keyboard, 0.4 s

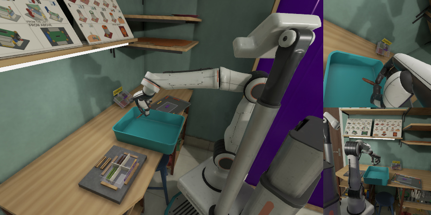R -87 490 784, 14 98 14, -55 -4 83, 0, tips 25 54 155, 26 78 157, 9 64 89, -14 61 80, -31 59 72. Base. Camera 652, 2 49 87, 100 -4 0

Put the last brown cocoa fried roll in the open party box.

> a49 f2 s106 i5 q18 l5
